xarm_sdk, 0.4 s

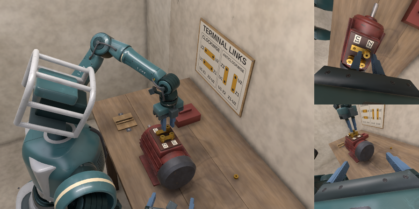R 297 -290 229, 57 75 -34, 81 -58 7, 110. L 430 24 220, 1 -1 -100, 99 15 0, 29. Base. Camera 37 -758 1074, 31 70 -65, 92 -40 0
right.set_servo_cartesian([297.1, -290.5, 229.3, 167.7, -69.6, 66.1])
right.set_gripper_position(850)
left.set_servo_cartesian([429.6, 23.5, 219.9, 179.8, 0.5, 98.6])
left.set_gripper_position(223)
base.move(0.0, 0.0, 0.0)

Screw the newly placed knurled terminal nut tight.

left.set_servo_cartesian([429.6, 23.4, 220.0, 179.8, 0.4, 98.3])
left.set_gripper_position(99)
